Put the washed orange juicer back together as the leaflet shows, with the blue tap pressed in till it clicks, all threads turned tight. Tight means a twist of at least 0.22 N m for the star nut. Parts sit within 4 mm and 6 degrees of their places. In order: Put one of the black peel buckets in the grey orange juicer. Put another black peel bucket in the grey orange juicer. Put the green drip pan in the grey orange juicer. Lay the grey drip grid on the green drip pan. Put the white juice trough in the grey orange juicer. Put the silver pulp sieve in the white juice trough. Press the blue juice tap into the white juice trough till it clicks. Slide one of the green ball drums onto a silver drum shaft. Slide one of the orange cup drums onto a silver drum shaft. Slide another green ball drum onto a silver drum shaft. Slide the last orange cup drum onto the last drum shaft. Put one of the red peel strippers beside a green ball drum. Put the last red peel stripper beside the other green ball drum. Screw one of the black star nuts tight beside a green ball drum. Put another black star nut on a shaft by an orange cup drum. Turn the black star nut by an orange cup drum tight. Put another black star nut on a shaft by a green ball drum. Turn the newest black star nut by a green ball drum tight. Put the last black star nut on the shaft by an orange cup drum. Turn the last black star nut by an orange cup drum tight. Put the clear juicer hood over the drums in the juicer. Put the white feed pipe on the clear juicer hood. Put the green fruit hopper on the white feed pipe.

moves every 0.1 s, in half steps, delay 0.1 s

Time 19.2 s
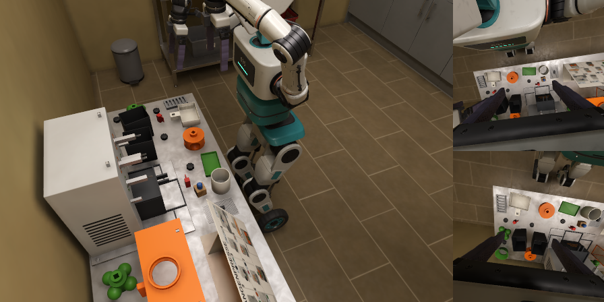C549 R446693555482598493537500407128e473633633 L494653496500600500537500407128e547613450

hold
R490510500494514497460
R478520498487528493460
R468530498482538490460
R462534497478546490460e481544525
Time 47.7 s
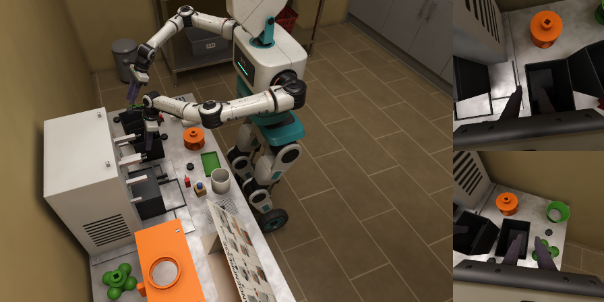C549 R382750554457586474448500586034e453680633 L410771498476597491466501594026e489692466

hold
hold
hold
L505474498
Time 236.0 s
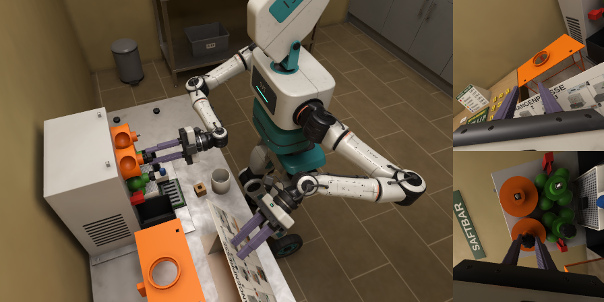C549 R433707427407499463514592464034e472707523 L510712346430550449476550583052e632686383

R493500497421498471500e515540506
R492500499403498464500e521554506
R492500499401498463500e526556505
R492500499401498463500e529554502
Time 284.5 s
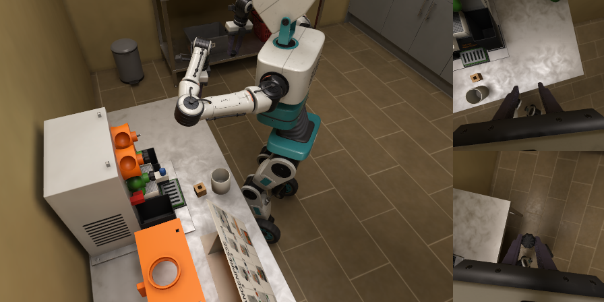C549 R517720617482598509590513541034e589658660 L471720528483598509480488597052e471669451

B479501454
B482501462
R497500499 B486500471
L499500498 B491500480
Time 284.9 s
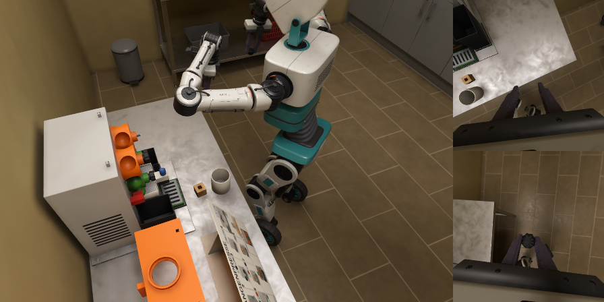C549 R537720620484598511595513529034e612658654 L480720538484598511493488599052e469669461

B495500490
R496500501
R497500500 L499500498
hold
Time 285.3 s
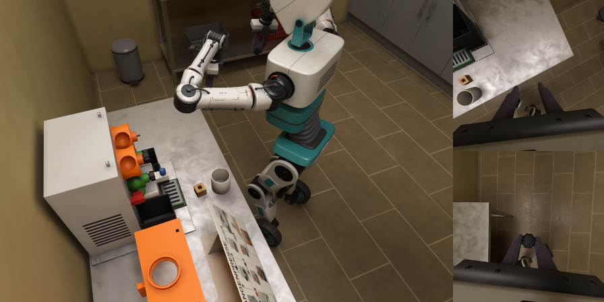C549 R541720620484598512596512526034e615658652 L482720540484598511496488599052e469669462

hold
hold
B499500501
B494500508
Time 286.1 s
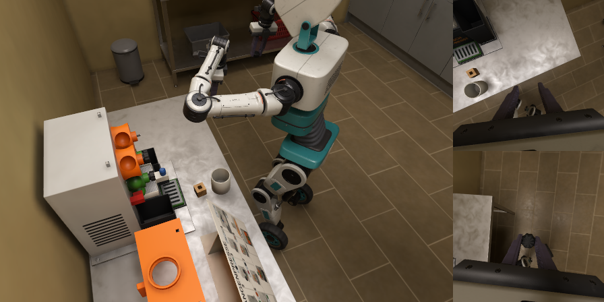C549 R540721608483598510593512536034e610658648 L490721521483598510485488598052e486669443

B448497567
R500500500 B446497569
B448497567
R500500500 B453497561
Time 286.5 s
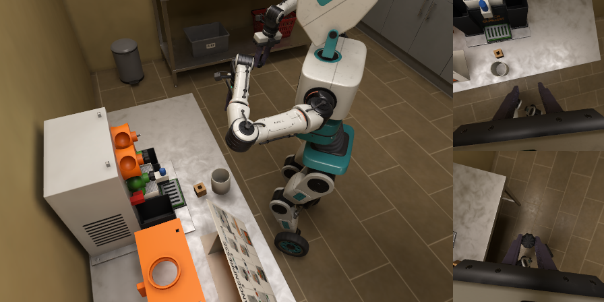C549 R544720584481598507583512554034e604658638 L512720489481598506465487593052e525669411

B461498552
B471498539
B482499524
B493500509
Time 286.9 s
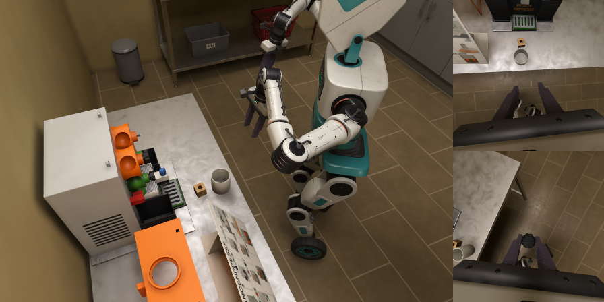C549 R548720570480598504576512564034e601658631 L529720472481598504454487588052e551669397

R499502504 L497502505
hold
L500500500
hold
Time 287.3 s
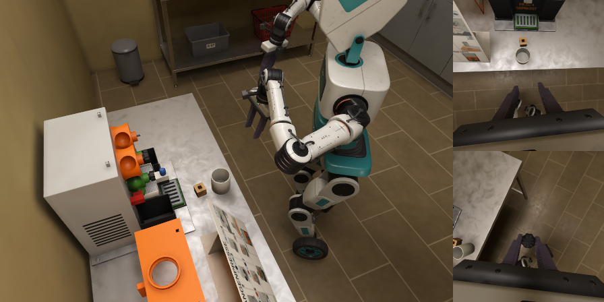C549 R548721571481598504576512564034e601658632 L528721473481598504454488588052e551669397

hold
hold
hold
B503500504
B510500513
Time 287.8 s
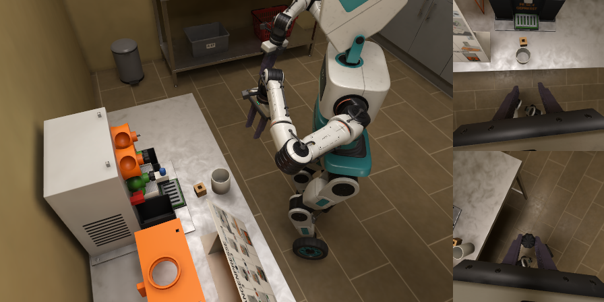C549 R548721571481598504576512564034e601658632 L529720472481598504454488588052e551669397

B519500527
B529501540
L498502498 B537502551
R496500498 B544503560
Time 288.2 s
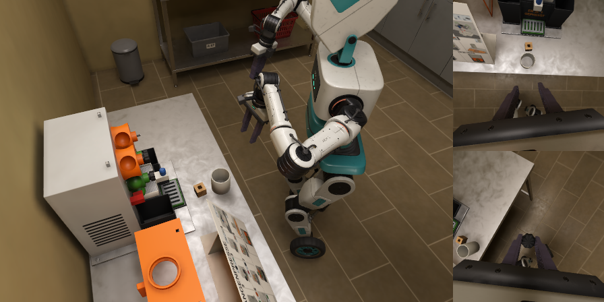C549 R529720562480598502568513573034e575658629 L521720462480598501444488582052e552669390

R498500496 L500502498 B549503567
B552503572
L500500498 B553503574
R500500500 B552504574
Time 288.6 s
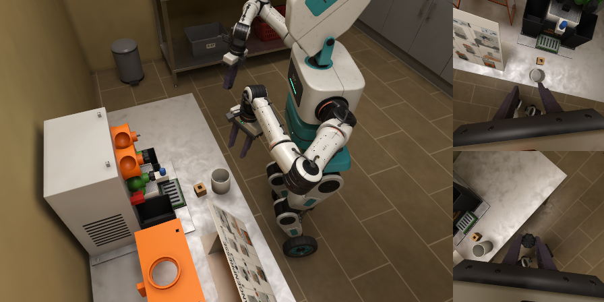C549 R496721540480598498550512585034e526658615 L510721441481598497428488568052e556669377

B550504571
B546503565
B541502557
B534502547
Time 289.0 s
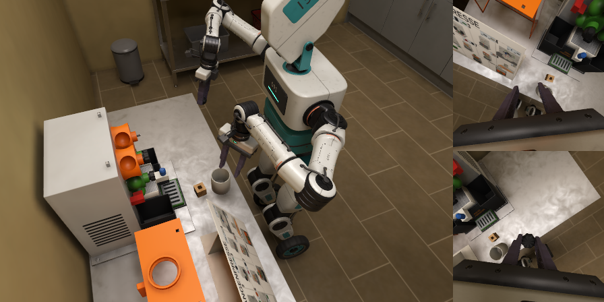C549 R471721513482598494532512594034e485658593 L505721419482598494416488552052e563669366

B525501535
B516500523
R503498503 L501498503 B507500510
R502498505 L498498504
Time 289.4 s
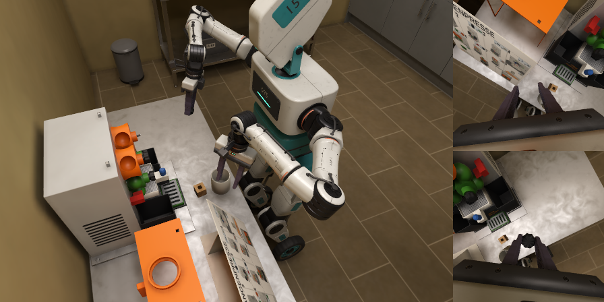C549 R463721502482598492525512596034e471658582 L503721410482598492412488545052e566669362

hold
hold
hold
R484494473
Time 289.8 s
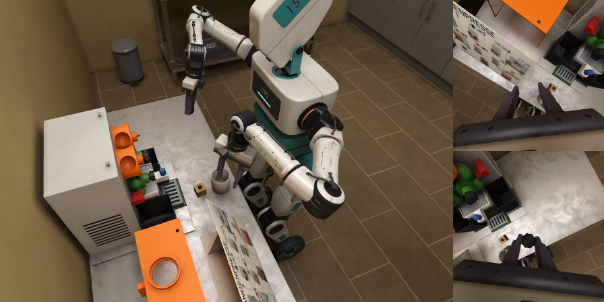C549 R463720503482598492525512596034e472658583 L503720411482598492412488546052e565669362

R467486446499500502500
R459484429491504511500
R456484428478508525500
R456484432468512538500
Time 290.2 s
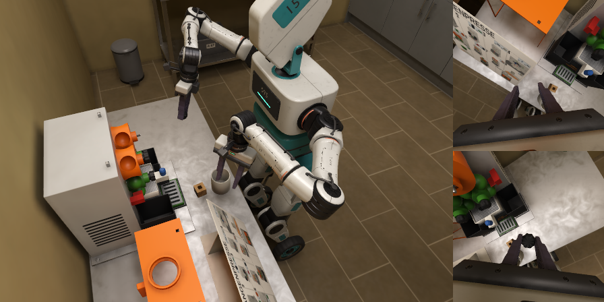C549 R455717489473595486527521594034e468656574 L503720411482598492412488546052e565669362

R460484438463514545500e500496496
R461484441462516546500e497498492
R460482443460516546500
R462482444460514546500
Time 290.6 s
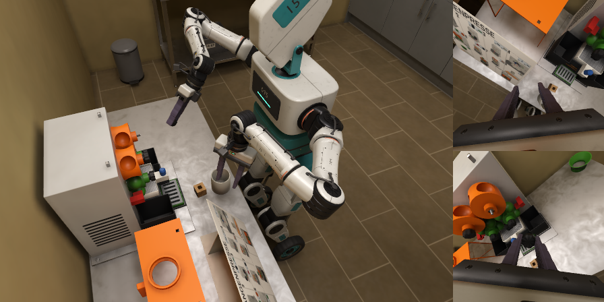C549 R446714476441574467524555580034e467656571 L503720411482598492412488546052e565669362

R461480445462514546500
R460480447462516546500
R460480447460516546500
R461480454461514544500
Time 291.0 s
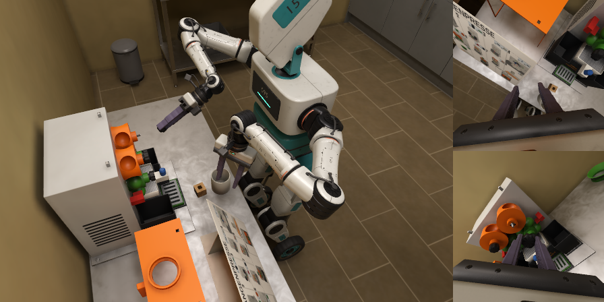C549 R437710464417538459508581558034e461664557 L503720411482598492412488546052e565669362

R464480462466512542500e486544424
R472482470471510535500
R477486477477508527500
R484492486486506518500
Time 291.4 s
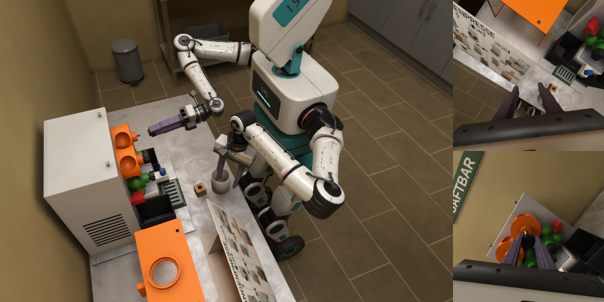C549 R430707458408506461489592539034e459673543 L503720411482598492412488546052e565669362

R490494493491504509500
hold
R500500500499500502500
R500500500
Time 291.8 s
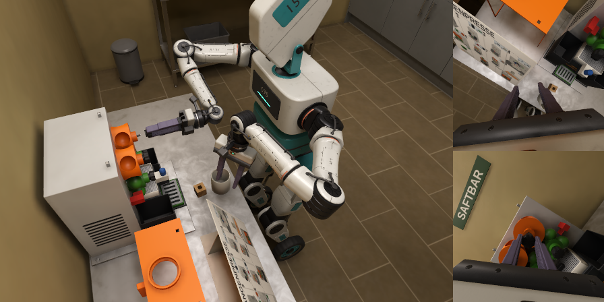C549 R429706457407500463486593535034e459675541 L503720411482598492412488546052e565669362

hold
hold
hold
R491500496
R484502493
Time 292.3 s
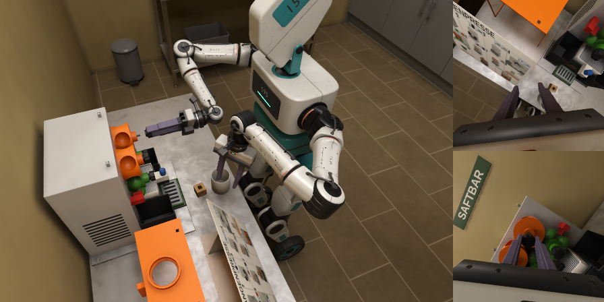C549 R429706457407500463486592535034e459675541 L503720411482598492412488546052e565669362

R481504494
R481504494
R485502495
R489500495
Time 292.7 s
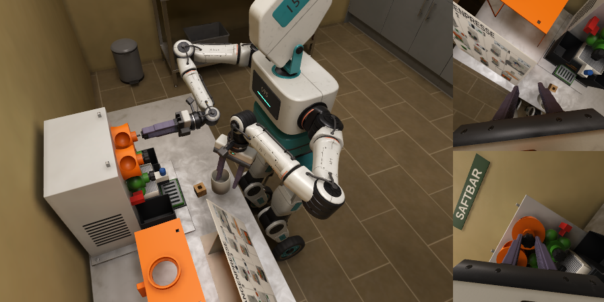C549 R425707455407499463485593535034e459675541 L503720411482598492412488546052e565669362

R493500497
hold
hold
hold
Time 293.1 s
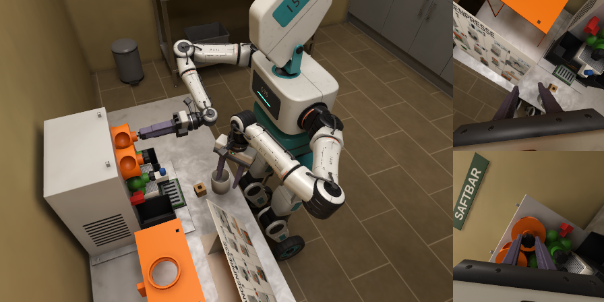C549 R424707455407500463486592535034e459675542 L503720411482598492412488546052e565669362

R491500496
R482500492493500497500
R485502493459500484500e498522510
R489502495422498468500e497546521
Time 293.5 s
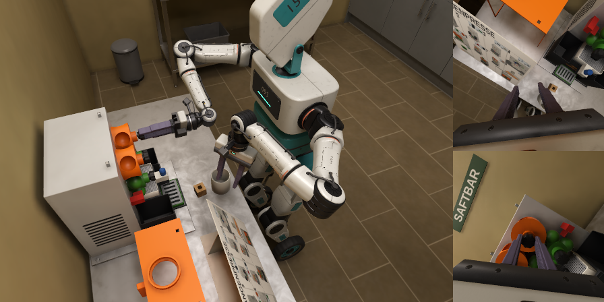C549 R422707454407500463490597523034e458677542 L504720411482598492412488546052e565669362

R489500495405498462500e500564524
R489500495402498461500e502562525
R489500495400498460500e505562522
R489500495407498463500e507556518
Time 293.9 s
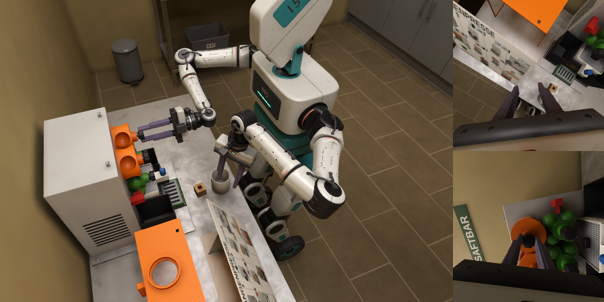C549 R422707454407500463518586453034e459691547 L504720411482598492412488546052e565669362

R489498495443498477500e506536511
R489498495480498491500
R489498495495498498500
hold
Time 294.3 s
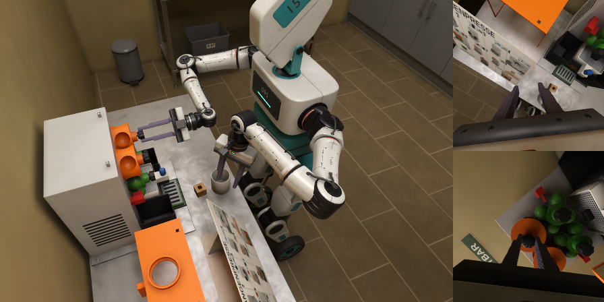C549 R422707454407500464526569433034e459696548 L504720411482598492412488546052e565669362

hold
R493498497
R498500499500500500511
hold
hold
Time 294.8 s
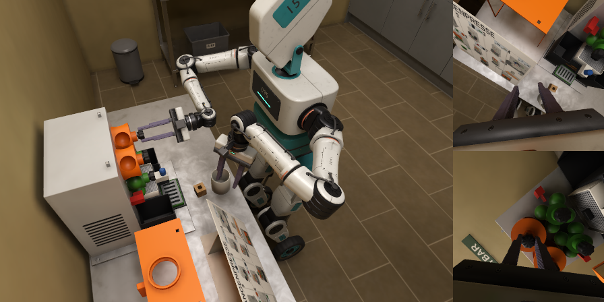C549 R422707454407500464526569432034e459696548 L503720411482598492412488546052e565669362

hold
R500502500502500501500
R498516505511500505500
R493532510523500508500
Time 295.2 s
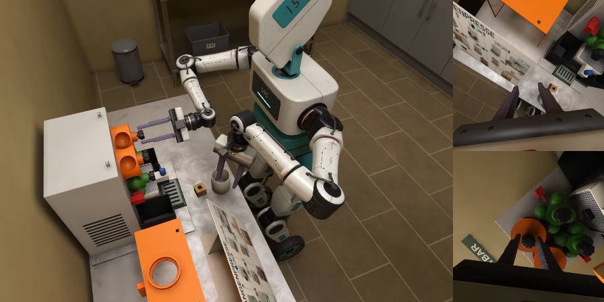C549 R422708454407500464526570434045e459696549 L503720411482598492412488546052e565669362

R494538508526500510500
R498540504528500510500e500498496
R503542493529498509500e500498485
R508532482529498509500e499498478
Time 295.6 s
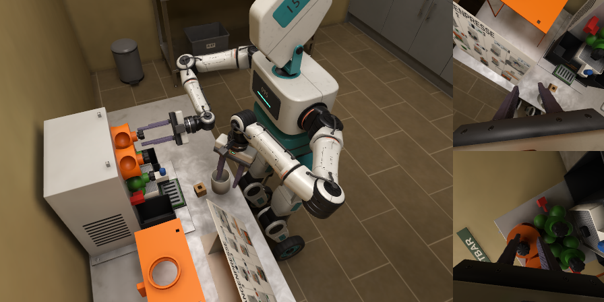C549 R421714457406499465520582446045e460696549 L503720411482598492412488546052e565669362

R511516476528498510500e499492469
R511502470528498510500
R513490466527498512500
R512480468527498514500
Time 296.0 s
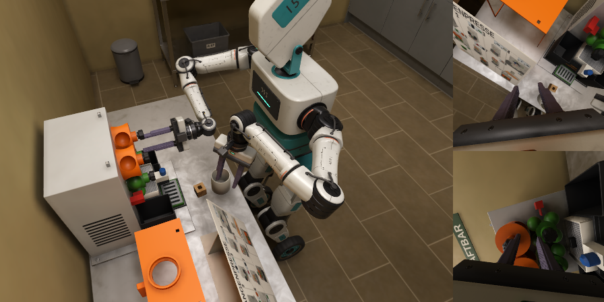C549 R422720453407501464514592465044e459695544 L503720411482598492412488546052e565669362

R509480475527500512500
R508474482527500512500
R504466491527500514500
R498462505525500513500
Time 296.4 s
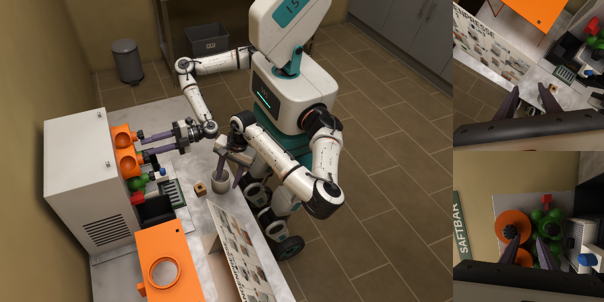C549 R425716446407501463506599488044e459690536 L503720411482598492412488546052e565669362

R493470521526502511500e496458509
R490476528527502512500
R485486539528502510500
R485498544526502510500
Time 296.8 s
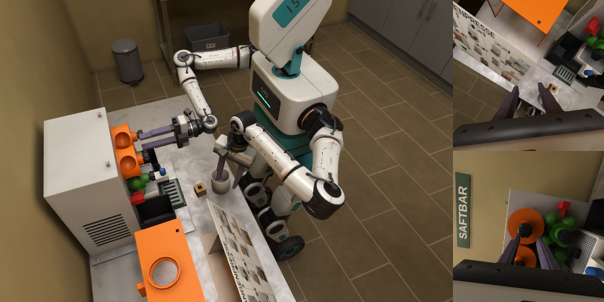C549 R423709449407499463496600508045e458681540 L503720411482598492412488546052e565669362

R484500545526502510500
R484500541527502508500
R485510539527502508500
R487520534526502510500e502484516
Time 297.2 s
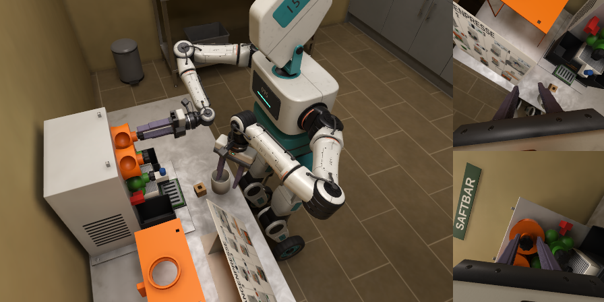C549 R420707458407499463488595528045e458676547 L504720411482598492412488546052e565669362

R490532528529502509500
R495538517530500507500
R499536502529500509500
R505534489529500509500
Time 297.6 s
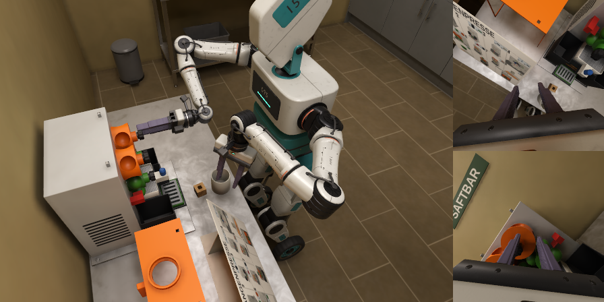C549 R418711464407499464481587546045e459674548 L503720411482598492412488546052e565669362

R511532476530498507500
R513522466529498509500
R511514470528498510500e500510470
R512506468528498510500e501508474
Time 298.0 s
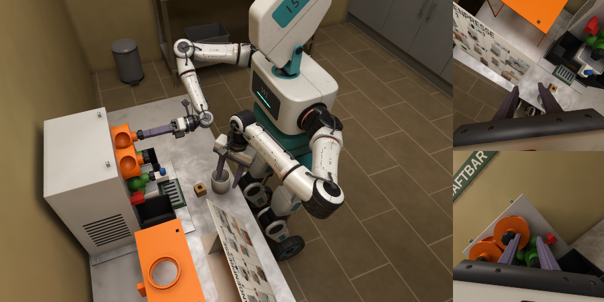C549 R419717460406500465476573564043e459676541 L503720411482598492412488546052e565669362

R512492468528496510500
R513476466527496512500
R508462477525498513500
R503460493525500513500
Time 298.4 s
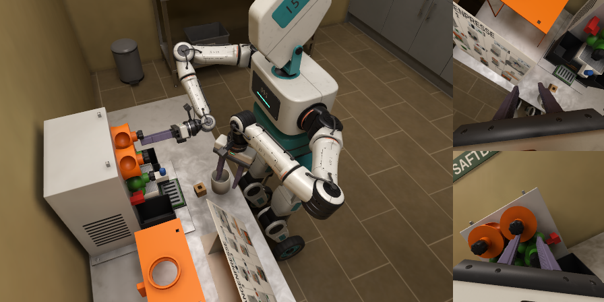C549 R421717455407501463471558576044e459674537 L503721411482598492412488546052e565669362

R499458508525502513500
R493464521524502511500
R498480510515502505500 L499500502
R501492498504502502500
